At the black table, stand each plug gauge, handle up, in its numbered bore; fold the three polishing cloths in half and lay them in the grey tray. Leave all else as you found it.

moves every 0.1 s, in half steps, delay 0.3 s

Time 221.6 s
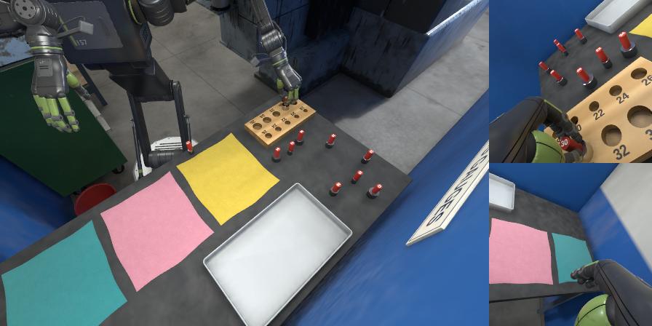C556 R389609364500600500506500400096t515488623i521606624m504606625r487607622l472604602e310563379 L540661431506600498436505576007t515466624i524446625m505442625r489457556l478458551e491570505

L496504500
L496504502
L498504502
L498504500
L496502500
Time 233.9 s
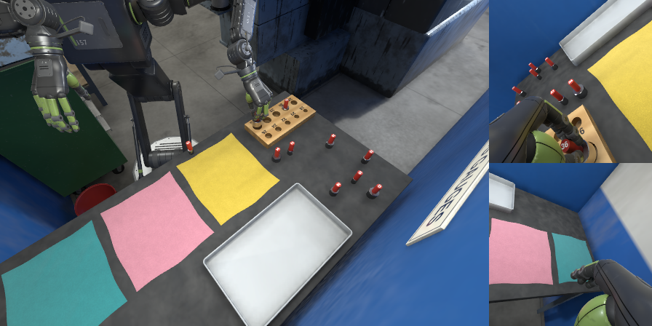C556 R389609364500600500506500400096t515488623i521606624m504606625r487607622l472604602e310563379 L510657406502600498436503577007t515468624i523450625m506443626r490457556l478459551e498571493

L500500498502500502500
L500498500
L498498502
L498498502
L498498502
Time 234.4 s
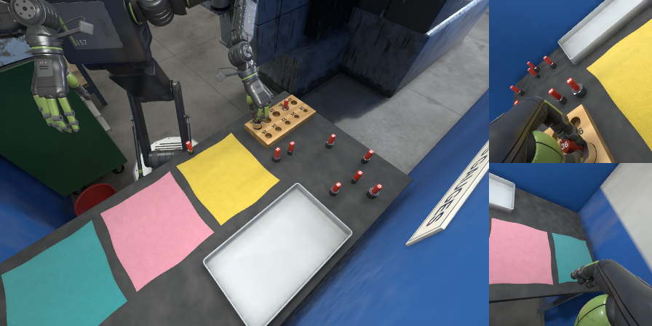C556 R389609364500600500506500400096t515488623i521606624m504606625r487607622l472604602e310563379 L511658406501600498436502577007t515468624i523450625m506443626r490457556l478459551e499572492

L498500502
hold
L498498500
L498500502
L498500502
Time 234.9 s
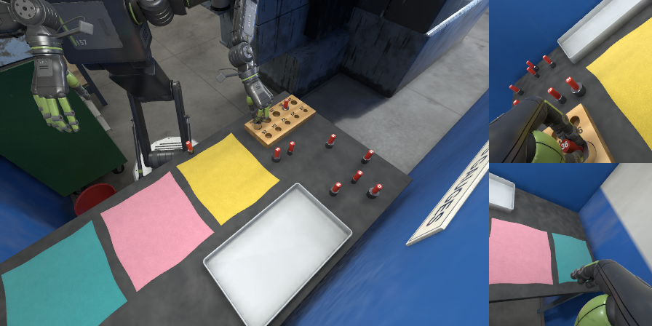C556 R389609364500600500506500400096t515488623i521606624m504606625r487607622l472604602e310563379 L511659406501600499436502577007t515468624i523450625m506443626r490457556l478459551e499572491

L498500502
L496500502
L496502502
L498502502
L498504502i499504499m500511495
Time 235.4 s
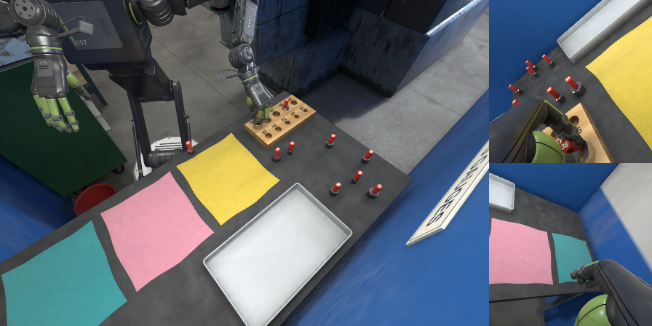C556 R389609364500600500506500400096t515488623i521606624m504606625r487607622l472604602e310563379 L511660406501600498436502577007t515468624i523450625m506443626r490457556l478459551e499572491

L498504502
L498504502
L496502502
L496502502
hold
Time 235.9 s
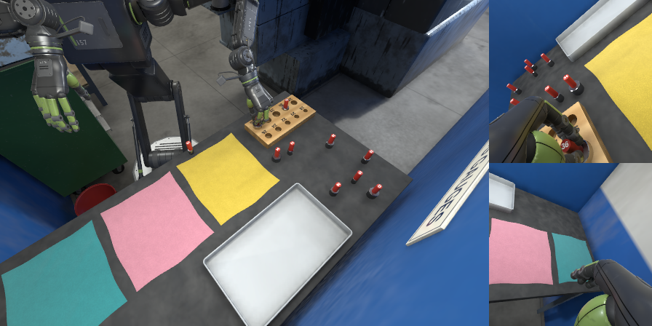C556 R389609364500600500506500400096t515488623i521606624m504606625r487607622l472604602e310563379 L511662406501600498436502577007t515468624i524450625m507443626r490457556l478459551e500573490

L498500504
L498500502
L498500502
hold
L498500502
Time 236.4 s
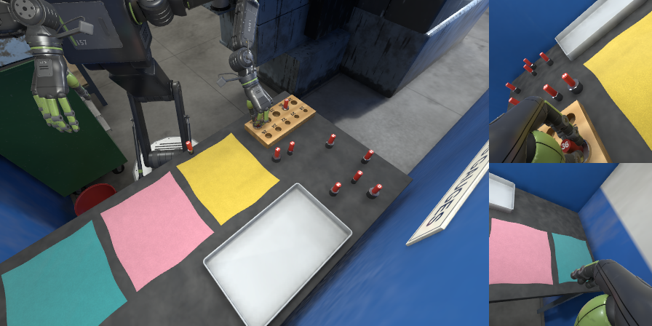C556 R389609364500600500506500400096t515488623i521606624m504606625r487607622l472604602e310563379 L511663406501600498436502577007t515468624i524450625m507443626r490457556l478459551e500574490

L498502502
L498496502
hold
hold
hold
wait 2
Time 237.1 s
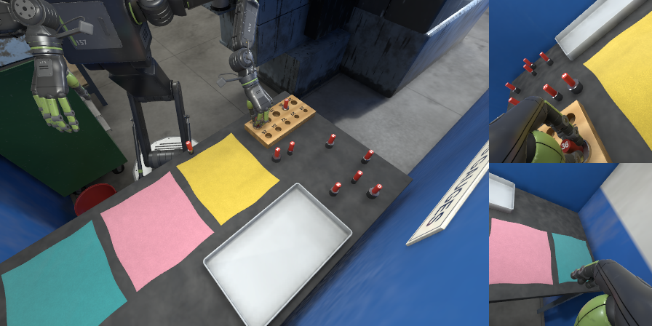C556 R389609364500600500506500400096t515488623i521606624m504606625r487607622l472604602e311563379 L511663406501600498436502577007t515468624i524450625m507443626r490457556l478459551e500574489

L498498502t500490497i499502499m499509495
Lt500496499i500501499m500504498
Lt500501500i500499500m500499500
Lt500503500i500497500m500497500
Lt500505500i500495500m500495500
Lt500515500i501477500m500485499r500501502l501502502
Lt500512500i500478499m500485499r500502506l501502506
Lt500506500i500483500m500490500r500501504l500500504
Li499494500r500501507l500500503
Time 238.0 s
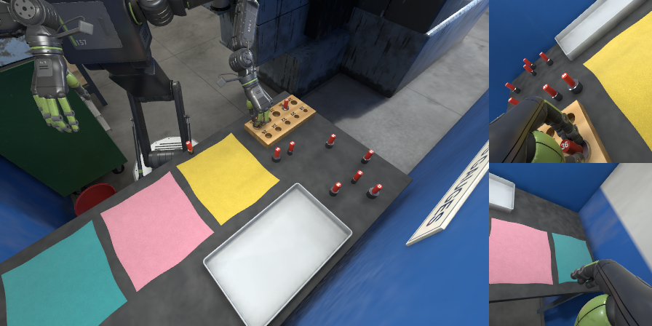C556 R389609364500600500506500400096t515488623i521606624m504606625r487607622l472604602e310563379 L511663406501600498436502577013t515471624i524447625m507440626r490457556l478459551e500574489

Lt500498500i500499501l500500502
Lr500501505
Ll500500502
hold
Ll500500501
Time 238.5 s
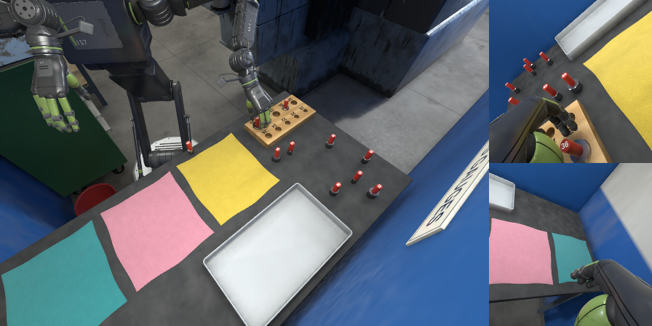C556 R389609364500600500506500400096t515488623i521606624m504606625r487607622l472604602e311563379 L511663406501600499436502577041t515481624i524425625m507426625r490460564l478460556e500574489

Ll501500501
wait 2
L496488502l500501501
L496476502
L498462502
L500452500
L506446484
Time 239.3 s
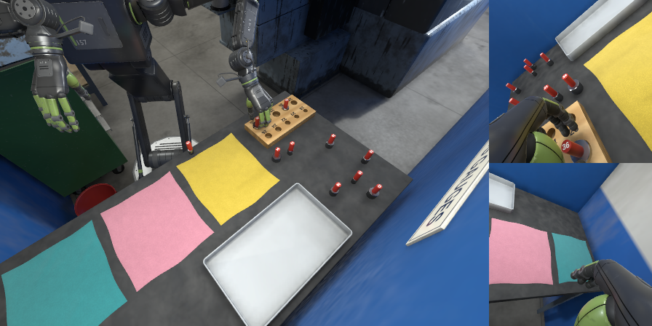C556 R389609364500600500506500400096t515488623i521606624m504606625r487607622l472604602e311563379 L511662405501600498436502577040t515480624i524426626m507426626r490460566l479461559e500573490

L515446464500498500500
L526466441
L534488421
L538498413502500500500
L536498415
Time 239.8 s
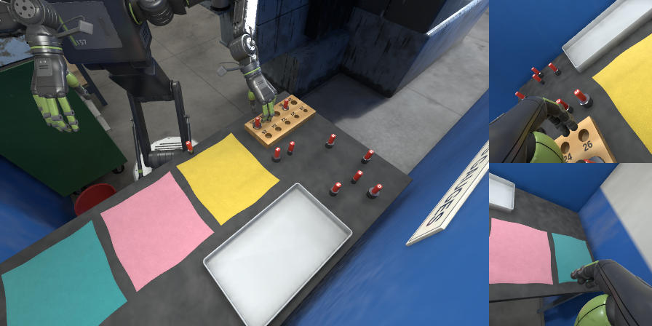C556 R389609364500600500506500400096t515488623i521606624m504606625r487607622l472604602e311563379 L513649400501600499435502576040t515480624i524426626m507426626r490460566l479461560e499570491

L532502425500500500500
L528508437
L517520458
L509530480
L502528494
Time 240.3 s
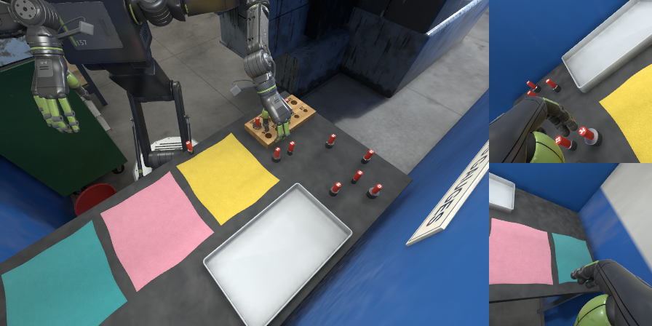C556 R389609363500600500506500400096t515488623i521606624m504606625r487607622l472604602e311563379 L524650378500600500436500577040t515480624i524426626m507426626r490460566l479461560e505581472

L500518500
hold
L498500502
hold
hold
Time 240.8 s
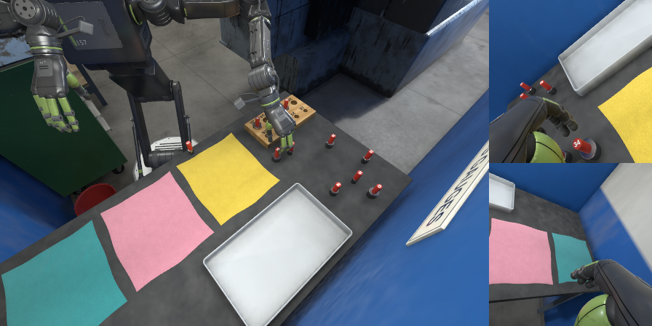C556 R389609364500600500506500400096t515488623i521606624m504606625r487607622l472604602e310563380 L526657373501600500436500576040t515480624i524426626m507426626r490460566l479461560e506586465

L498502502
L500510500
L502518498
L504524498
L502526498
L502524498
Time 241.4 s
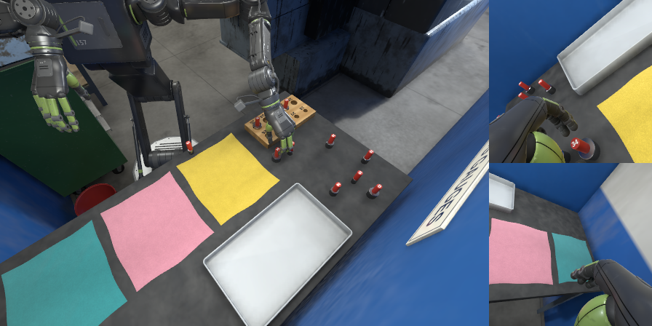C556 R389609364500600500506500400096t515488623i521606624m504606625r487607622l472604602e310563379 L526659373501600500436501576040t515480624i524426626m507426626r490460566l479461560e506586465

L502516498
L500508500
L498502502
hold
L498498502
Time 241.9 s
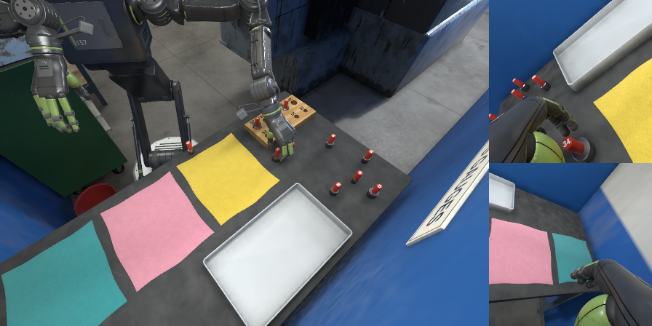C556 R389609364500600500506500400096t515488623i521606624m504606625r487607622l472604602e310563379 L528666372501600500436501576040t515480624i524426626m507426626r490460566l479461560e506589462

hold
Lt500495500i500506500m500506500
hold
Li500506500m500506500
Lt500496500i500506500m500506500
Li500506500m500506500
Lt500496500i500506500m500506500
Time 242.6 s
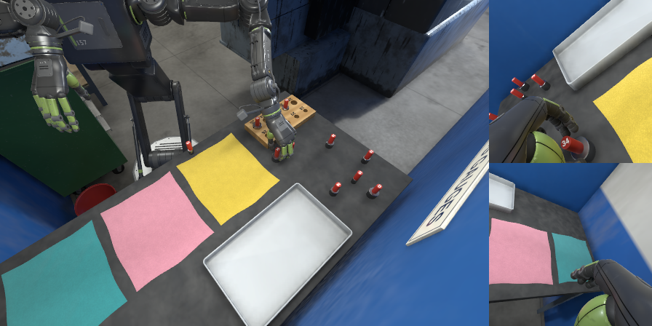C556 R389609364500600500506500400096t515488623i521606624m504606625r487607622l472604602e310563380 L528666372501600500436501576032t515477624i524430626m507430626r490460566l479461560e506589462

Lt500496500i500506500m500506500
Lt500496500i500506500m500506500
Lt500496500i500506500m500506500
Lt500496500i500506499m499501499
Lt500495500i500507499
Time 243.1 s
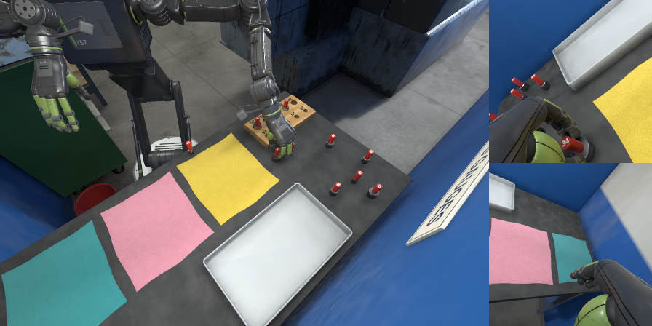C556 R389609364500600500506500400096t515488623i521606624m504606625r487607622l472604602e310563380 L528666372501600500436501576018t515472624i524439626m507439626r490460566l479461560e506589462

Lt500497499i499503499m500504498
Lt501490497i498505498m500508498r500499498l500499498
Lt502486495i498506497m500510497r500500497l501500497
Lm499508497l501499497
Lr500500497l501499497
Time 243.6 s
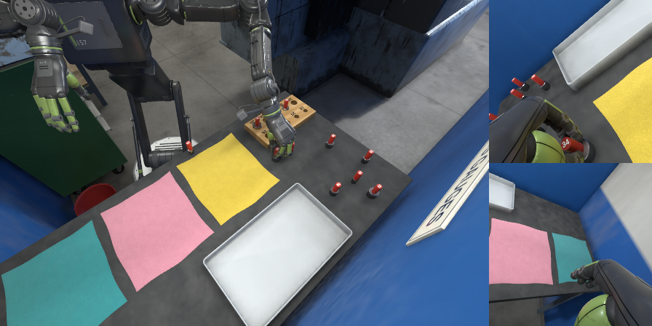C556 R389609364500600500506500400096t515488623i521606624m504606625r487607622l472604602e310563380 L528666371501600500436501576010t515469625i525445626m506441625r490460566l479461560e506589462

Lr500500497
Lt500487496i498506498r500500497l500500498
Lr500500497l500500498
L498496502
L498488502r500499497l500499498
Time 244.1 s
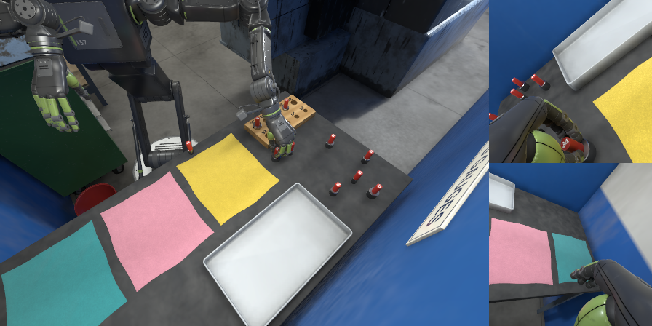C556 R389609364500600500506500400096t515488623i521606624m504606625r487607622l472604602e310563379 L527666372501600500436501576008t516468624i524445625m506444625r490460562l479460555e506589462

L498476500
L498460500t500486495i498507497l500499498
L498444502t500484495i498508497m500508496r499499499
L498428504t500482494i498509497m500509496r499499499
L496418506t500481493i498510496m500510495
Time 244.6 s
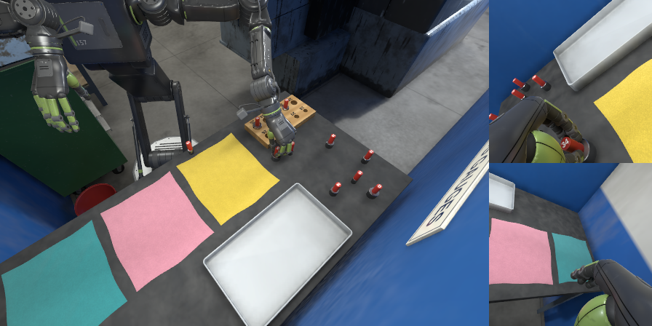C556 R389609363500600500506500400096t515488623i521606624m504606625r487607622l472604602e311563379 L527664371501600500436500577008t516468624i524445625m506444626r491459558l479459553e506589462

L493426530r500499499
L488442556498500500500
L486466580e488458574
L483486594e482462578
L481496596498500500500
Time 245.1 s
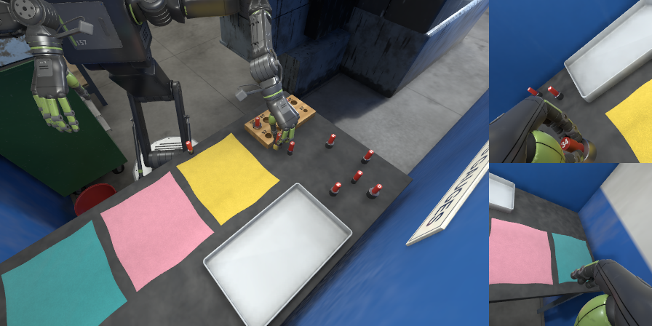C556 R389609363500600500506500400096t515488623i521606624m504606625r487607622l472604602e310563380 L527647374501600500436501576008t515467624i524445625m507444626r490458557l478459551e505583468

L481498594498500498500
L481498596
L481502592
L486522574500500500500
L491542552
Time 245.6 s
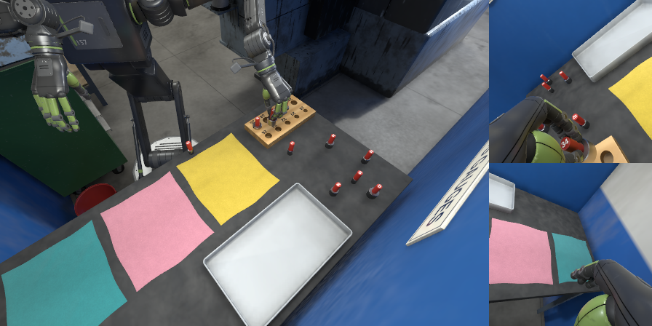C556 R389609364500600500506500400096t515488623i521606624m504606625r487607622l472604602e310563380 L523643398502600498435503576008t515467624i524446625m507444626r490458556l478459551e499571490

L493548526
L496544508
L498532500
L498518500
L498506502
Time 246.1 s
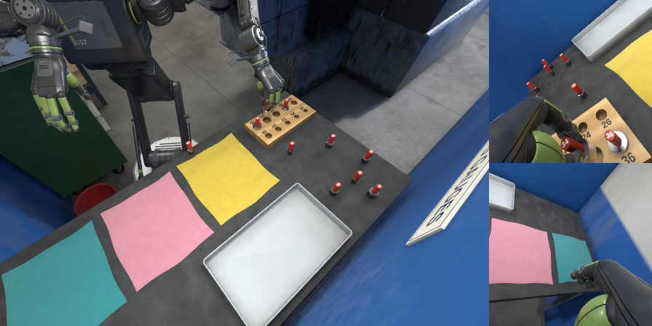C556 R389609364500600500506500400096t515488623i521606624m504606625r487607622l472604602e311563379 L520651415502600497435504576008t515467624i524446625m507444626r490458556l478459551e493567501

hold
hold
hold
hold
L498496502500500498500
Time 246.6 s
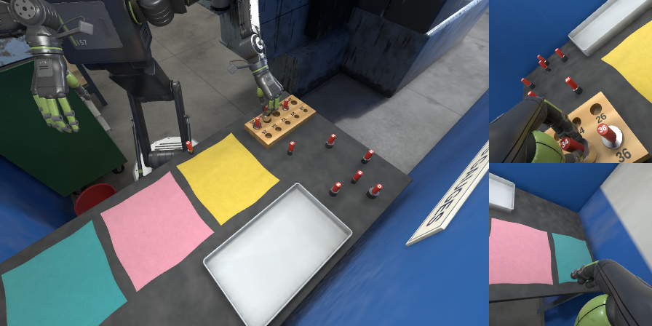C556 R389609364500600500506500400096t515488623i521606624m504606625r487607622l472604602e310563379 L520657414502600498435503576008t515467624i524446625m507444626r490458556l478459551e495570499

L498498502
L498500502500500498500
L500500502500500496500
L500498502500500496500
L498498502
L498498502500500498500
